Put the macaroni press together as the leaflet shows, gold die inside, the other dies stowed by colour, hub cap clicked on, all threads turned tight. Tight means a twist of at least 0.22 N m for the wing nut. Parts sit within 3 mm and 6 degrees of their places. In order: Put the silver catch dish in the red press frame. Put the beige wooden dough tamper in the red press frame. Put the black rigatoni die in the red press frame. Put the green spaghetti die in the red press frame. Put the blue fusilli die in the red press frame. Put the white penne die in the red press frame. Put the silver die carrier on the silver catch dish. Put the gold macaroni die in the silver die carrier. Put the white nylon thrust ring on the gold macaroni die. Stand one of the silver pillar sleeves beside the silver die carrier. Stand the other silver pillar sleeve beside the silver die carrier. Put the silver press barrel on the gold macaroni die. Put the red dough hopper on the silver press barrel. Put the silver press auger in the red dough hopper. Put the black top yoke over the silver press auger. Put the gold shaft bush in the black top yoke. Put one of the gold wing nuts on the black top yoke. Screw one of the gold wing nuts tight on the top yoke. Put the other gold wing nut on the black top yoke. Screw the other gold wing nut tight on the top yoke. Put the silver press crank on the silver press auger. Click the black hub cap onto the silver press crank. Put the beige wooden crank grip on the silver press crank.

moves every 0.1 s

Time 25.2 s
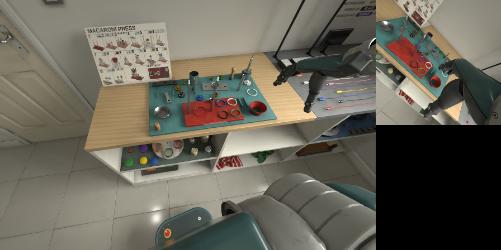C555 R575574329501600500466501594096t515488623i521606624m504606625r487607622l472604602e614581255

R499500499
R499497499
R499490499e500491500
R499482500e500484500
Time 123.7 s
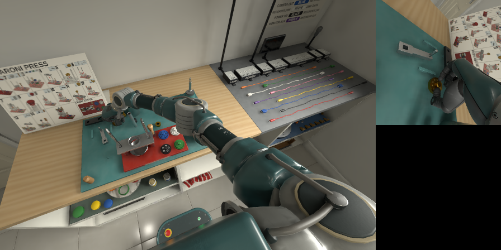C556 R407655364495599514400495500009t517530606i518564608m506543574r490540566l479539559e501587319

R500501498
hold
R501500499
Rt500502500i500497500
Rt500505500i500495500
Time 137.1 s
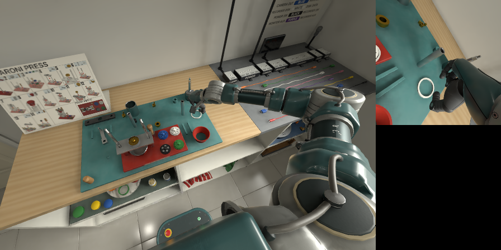C556 R511640377512599511436499577020t516522606i517571607m506544566r490541559l479540553e590571312

R497488497i501496501
Rt500502500i500495500
Rt500504500i500495500
R500500499t500504500i500495500
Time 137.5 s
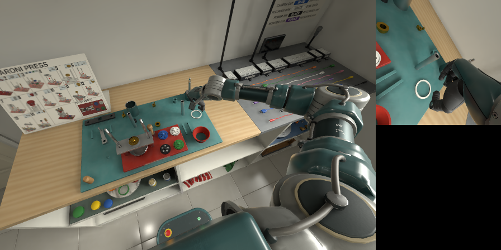C556 R511637376513599511436500577016t517524606i517566608m506543574r490540566l478539559e590570312

Rt501504500i501495500
R499499498t501504500i501495500
Ri501495500
R499499499t500504500i500495500
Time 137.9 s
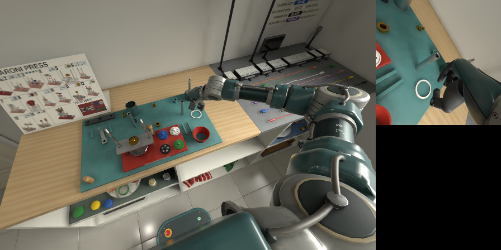C556 R510637376513599511436500577008t518529607i519559608m506543574r490540566l478539559e590570312

Rt500504500i500495500
Rt500504500i500495500
Rt500504500i501495500
Rt500504500
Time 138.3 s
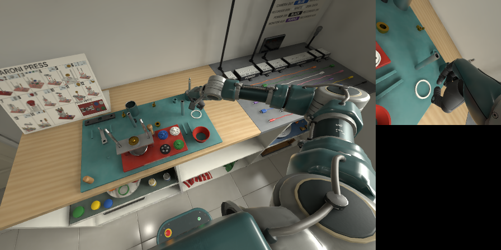C556 R510637376513599511436500577000t517534607i519553608m506543574r490540566l478539559e590570312

Rt500502500i500502500
R500503499t500495500i498512500
R501509500t500489500i498517499
R501518502t499484500i498518500
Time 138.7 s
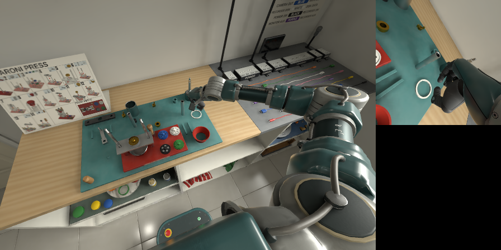C556 R511639376513599510436500577008t517530607i518563608m506543575r490540566l478539559e590570312

R501526503t498485503i497517503
R501526502t497486507i498515508
R501521500500500500500
R500512499
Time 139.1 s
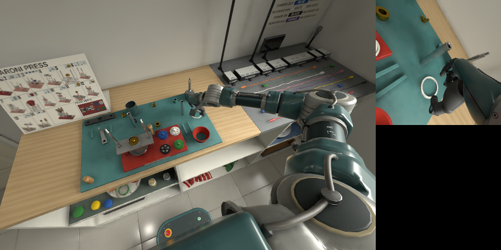C556 R511649378513599510436500577036t515513613i515583615m506543575r490540566l478539559e588575312

Rt500497502
hold
hold
R500504499
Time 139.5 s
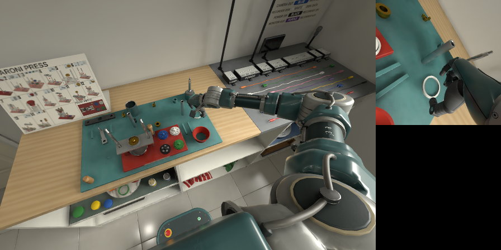C556 R511651378513599510436500577039t515510615i515584616m506543575r490540566l478539559e587575312

R500509500
R499510499
R499507499
R499505499
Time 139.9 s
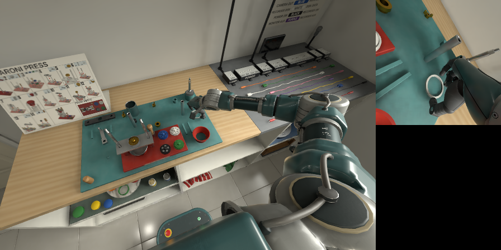C556 R512654378513599510436500577039t515510615i515584616m506543575r490540566l478539559e586577312

R500504499t500503496i500497496
R500503498t501505493i501495493
R500502498t501505493i501495493
R499501499t501504496i501496496
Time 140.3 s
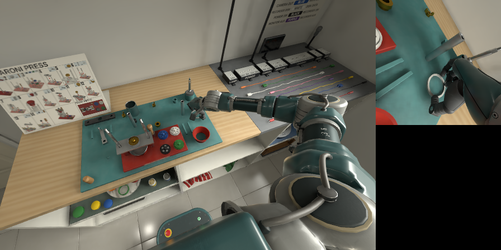C556 R512656378513599510436500577032t516515608i516579608m506543575r490540566l478539559e586578312

R499501499t500501499i499500500
Rt500503500i500497500m500500499r500500499
R499501499t499505500i500494500m500500497r500500497l501500497
hold
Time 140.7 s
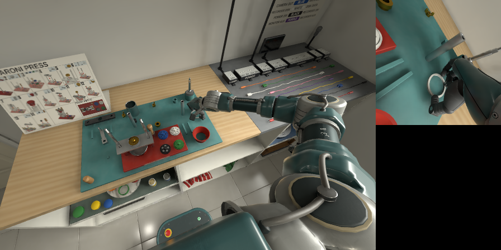C556 R511656378512599510436500577032t516515608i516579609m506543573r490540564l479539558e586578313

R500501499t500505499i501494499m500500497r500500497
Rt500506499m500500497r500500497l501500498
Rm500500497l501501498
Rm500500497r500500497l500500498
Rm500500497r500500497l500500498
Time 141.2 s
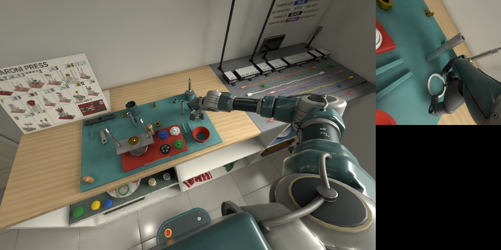C556 R511656378512599510436500577032t516515608i516579609m506543568r491540560l479540554e586578313

R500500498
R500494498m500500497r499501497l500501498
R500485499
R499470499
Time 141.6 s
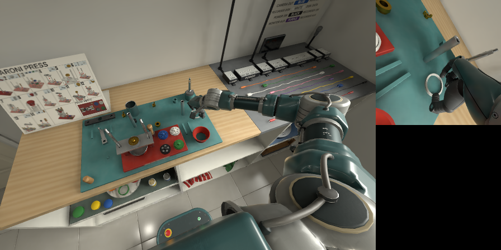C556 R512652378513599510436500577024t516520608i516574608m506544565r490541557l479540552e587577312

R497459497t501504498i501497498m500501498r500501499l500501499e507481501
R494451494t501500499i500498500m500500510r500499509l500499508
R494458494t501502499i500495500r500499509
R496478496i500496501
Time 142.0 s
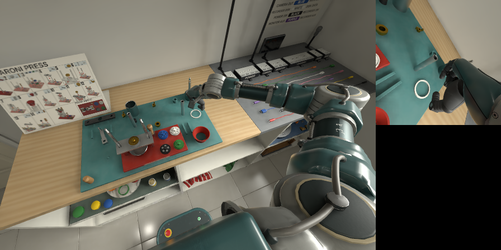C556 R510634377512599511436500577020t517522606i517570607m506543573r490540565l479539559e590569312

Rt500503500i500495500
R499500499t500504500i500495500
Ri501495500
Rt501503500i501495500
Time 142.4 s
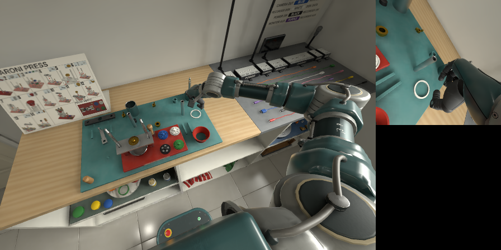C556 R510634377513599510436500577013t517526606i518564608m506543574r490540566l478539560e590569312

Rt501503500i501495500
Rt500503500i500495500
Rt500504500i500495500
Rt500504500i500495500
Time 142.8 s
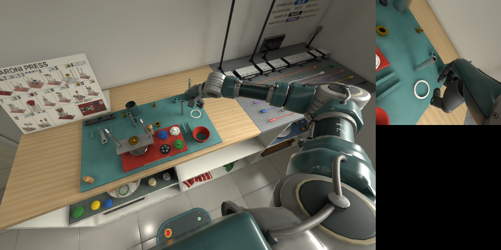C556 R510634377513599510436500577005t517530606i518558608m506543574r490540566l478539560e590569312

Rt500504500i500495500
Rt500504500i501495500
Rt500504500i501495500
Rt500504500
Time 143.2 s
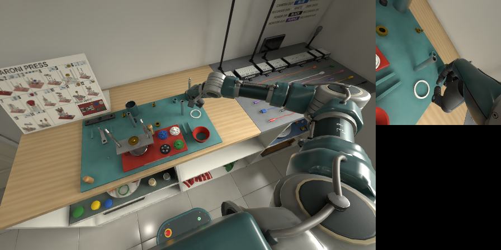C556 R510634377513599510436500577000t517535607i519552608m506543574r490540566l478539560e590569312

R500502499t500497500i499509500
R500508500t500491501i498516500
R501518502t499486500i497519499
R501528504t498485501i497518500
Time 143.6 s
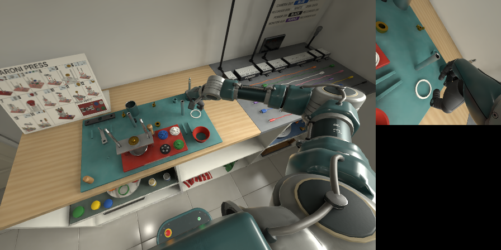C556 R510640378513599510436500577017t517525607i517569608m506543574r490540566l478539560e589570313

R502533504t498483507i498515507
R501528502t497487508
R500518500i500506505
R500508499
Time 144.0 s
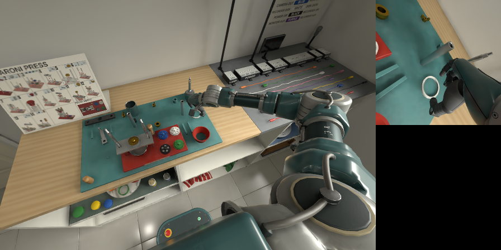C556 R511650379513599510436500577038t514510615i516582615m506543574r490540566l478539560e587575313

Ri500502501
Rt501500500
hold
R499501499
R500505498
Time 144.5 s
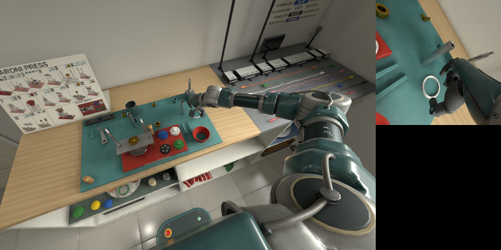C556 R511651379513599510436500577039t515510615i515584616m506543574r490540566l478539560e586576313

R500508498
R500508499
R499507499
R499506499
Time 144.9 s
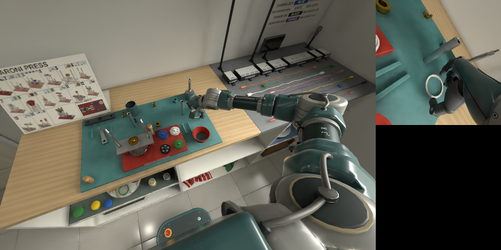C556 R511654379513599510436500577039t515510615i515584616m506543574r490540566l478539560e586577313

R500504498t501505493i500495493
R500502498
R500502499t501505494i500495494
Rt501504497i501496498
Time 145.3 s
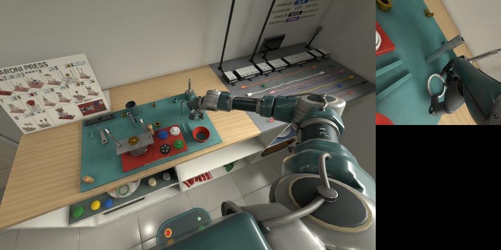C556 R511656379513599510436500577032t516514608i516579609m506543574r490540566l478539560e585578313

R499501499t500501500i500499500
Rt499503500i500497500m500500499r500500499l500500499
Rt500505499i501494499m500500497r500500497l501500497
R500501499
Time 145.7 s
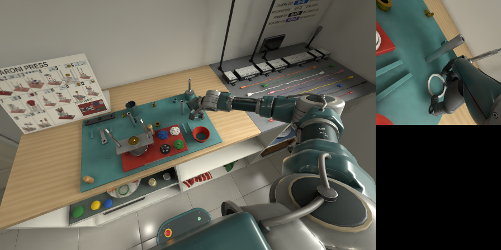C556 R511656379513599510436500577032t516515608i516579609m506544572r490540564l479539558e585578313

Rm500500497r500500497l501501497
Rm500500497r500500497l501500498
Rm500500497l500500498
Rm500500497r500500497l500500498
hold
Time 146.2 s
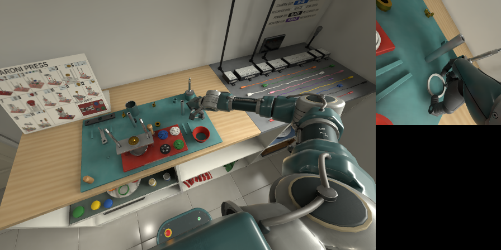C556 R511656379512599510436500577032t516515608i516579609m506544568r490540560l479540554e585578313

R499498499t499506499m500500497r500501497l500501498
R499492499
R499481498m500500497r500501498l500501498
R499466497t501505498i500496498m500501497r500501498l500501498e507482501
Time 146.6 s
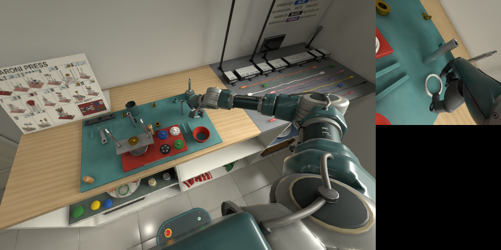C556 R511651378513599510436500577024t515520607i517574608m507544565r490541557l478541552e586577313

R497456496t501505498i500496498r500501499
R495456495t501501499i500497500m500500510r500499509l501498508
R496475496t501501500i500496501
R498492498t501501501
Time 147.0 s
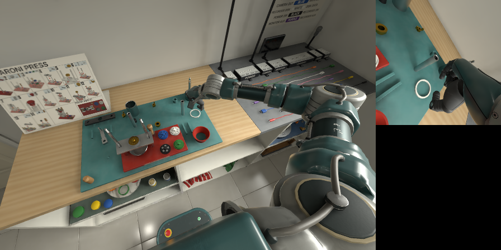C556 R509637378512599511436500577019t517523606i517570607m507543572r490540564l479539558e589570313

Rt501503501i501496501
Rt500504500i500496500
Rt500504500i500495500
Rt500503500i500495500
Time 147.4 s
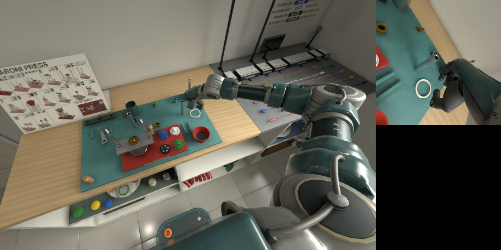C556 R509637377513599510436500577012t517527607i518564608m507544574r490540566l479539560e589570313

Rt500503500i500495500
R499499499t500503500i500495500
Rt500503500i500495500
Rt501503500i501495500
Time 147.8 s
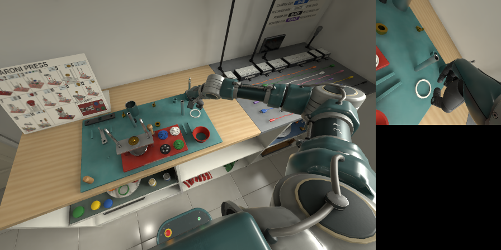C556 R509637377513599510436500577005t517531607i518558608m507544574r490540566l479539560e589570313

Rt501503500i501495500
Rt500504500i501495500
R500500499t500499500i499506500
R500505500t499492500i498514500
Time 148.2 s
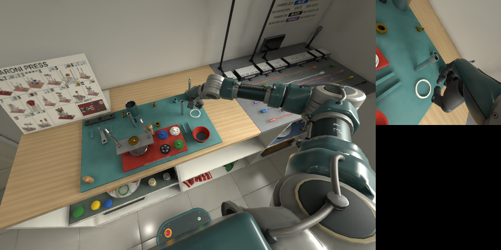C556 R509637378512599510436500577003t518533607i519558608m507544574r490540566l479539560e589570313

R501511501t499487500i498518499
R501521502t497484501i497518500
R501527503t498484508i498515507
R500525502t498488508i499509507
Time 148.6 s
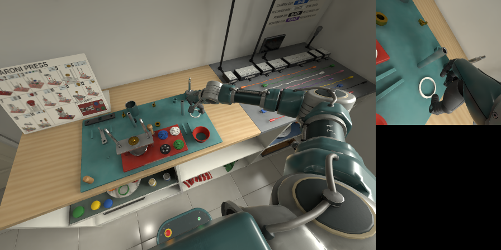C556 R510647379513599510436500577033t515514612i515580612m507544574r490540566l479539560e587573313

R500518501t498493505i499506505
R499510499i500502502
hold
Rt501500500
hold
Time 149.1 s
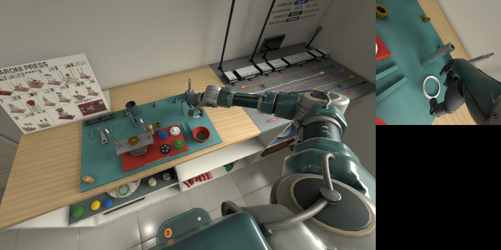C556 R510651379513599510436500577039t514510615i515584616m507544574r490540566l479539560e586576313

R500500499
R500503499
R500507499
R499509499
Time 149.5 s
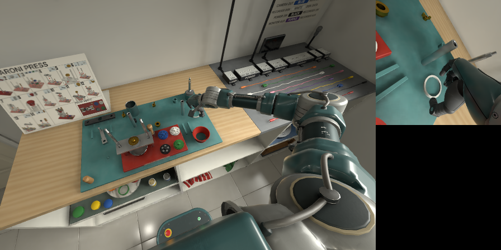C556 R510652379513599510436500577039t515510615i515584616m507544574r490540566l479539560e585576313

R499508499
R499506499
R500504499t501503496i500497496
R500502498t501505493i500495493
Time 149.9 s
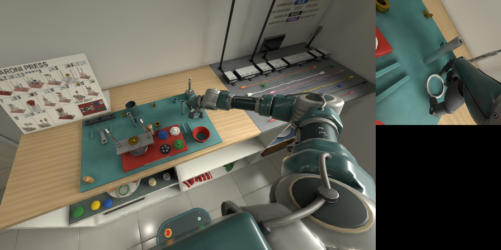C556 R510655380513599510436500577038t515511614i515583615m507544574r490540566l479539560e585578313

R499502498t501505493i501496493
Rt501504496i501496496
R499501499t500502499i500501500
Rt500502500i500497500l500500499
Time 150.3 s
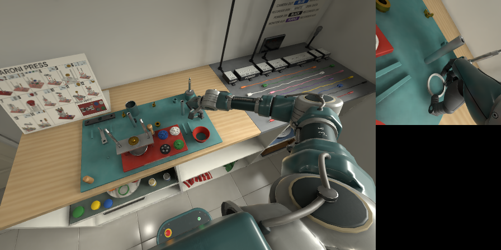C556 R510656379512599510436500577032t516515608i516580608m507544574r490540566l479539560e585578313

R500501499t499505500i500494500m500500497r500500497l500500497
hold
Rt500505499m500500497r500500497l501500497
Ri501494499m500500497r500500497l501501498
Rm500500497r500500497l501501498
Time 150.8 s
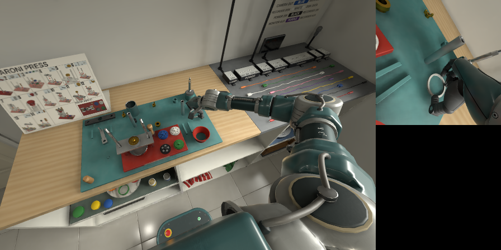C556 R510656380512599510436500577032t516515608i516579609m507544570r490540562l479540556e585578314

Rm500500497r500500497l500500498
hold
R500500499m500500497r500501497l500500498
R500494499
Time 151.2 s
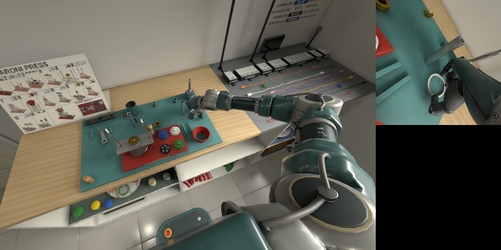C556 R510656380512599510436500577032t516515608i516579609m507544566r491540558l479540553e584578314

R500485498
R499470498m500501497r499501499l500501499
R497458497t501505498i501496498r499501499l500501499e508482500
R495453495t500500499i500497500m500499510r500499509l500499507e507480501
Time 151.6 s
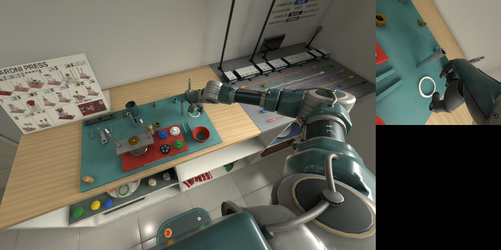C556 R509642379512599511436500577022t516522606i517572607m507545563r490541557l479541552e587574313

R496469495t501502500i501495500e504486501
R498488497t500501501i500496501
Rt500502500i500495500
Rt500504500i500495500
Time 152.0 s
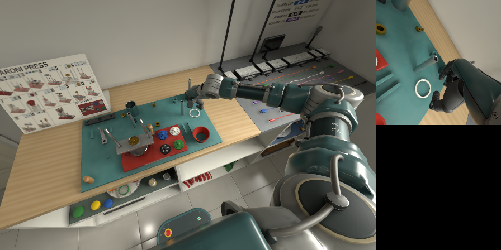C556 R509637378513599510436500577017t516523606i517567608m507543574r490540566l479539559e588570313

R500499499t501504500i501495500
Rt501504500i501495500
Rt501503500i501495500
Rt500503500i500495500
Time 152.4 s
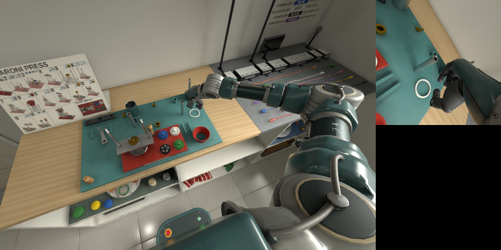C556 R509637378512599510436500577009t518528607i518560608m507543574r490540566l479539559e588570313

Rt500504500i500495500
Rt500504500i500495500
Rt500504500i501495500
R499501499t500499500i499507500
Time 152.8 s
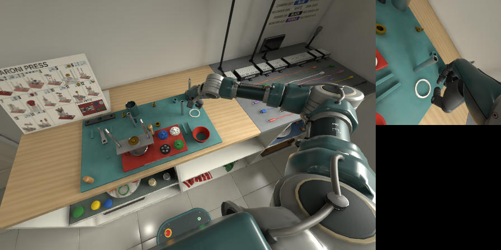C556 R509637378512599510436500577001t517533607i519555608m507543574r490540566l479539559e588570313

R500505500t499492500i498514500
R500512501t499487500i498518499
R501522503t498484503i497518503
R500528503t497487507i498516508
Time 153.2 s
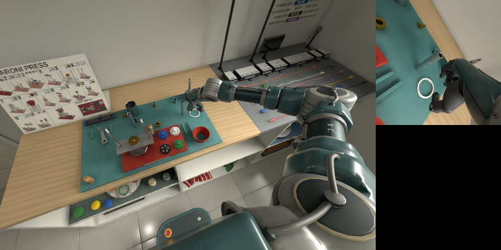C556 R509644380513599510436500577028t516518609i516577610m507543574r490540566l479539559e587572314

R501525502t498491506
R500518500
R500509499t500497502
hold
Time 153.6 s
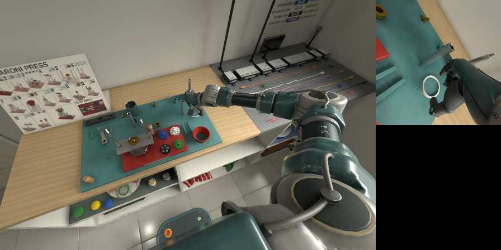C556 R509651380513599510436500577039t514510615i515584616m507543574r490540566l479539559e585576314

Rt501499501
hold
R499500498
R499504498
R499508498
R499509499
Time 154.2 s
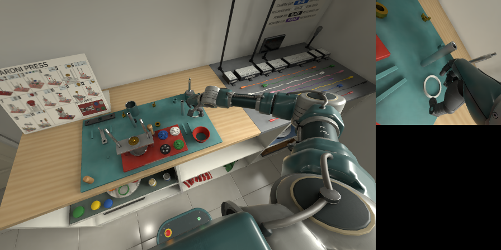C556 R509653380513599510436500577039t515510615i515584616m507543574r490540566l479539559e585577314

R499507499
R499505499
R500504499t500503495i500496495
R500503499t501505493i501495493
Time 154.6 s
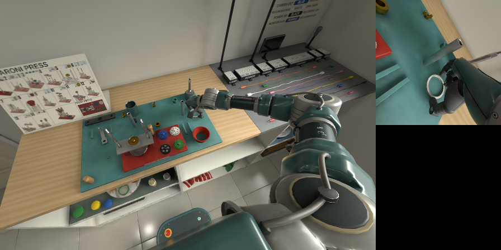C556 R509655380512599510436500577037t515511614i515583615m507543574r490540566l479539559e584578314

Rt501505493i501495493
R499501498t501504496i501496496
Rt500502499i499500500
R499501499t499502500i500497500m500500499r500500499
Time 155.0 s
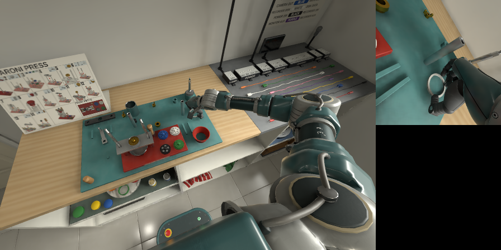C556 R509656380512599510436500577031t516515607i516580608m507543574r490540566l479539559e584579314

R500501499t500505500i501494500m500500497r500500497l500500497
R500501499l501500497
Rt500505499m500500497r500500497
Rm500500497r500500497l501501498
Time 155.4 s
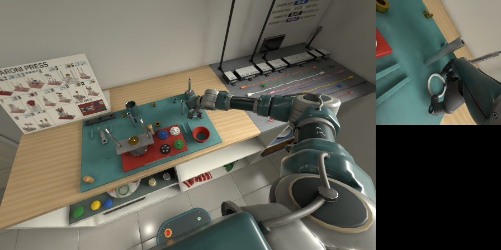C556 R509656380512599510436500577032t516515608i516580609m507543571r490540563l479539557e584579314

Rm500500497r500500497l500500498
hold
Rm500500497r500500497l500500498
R500499498
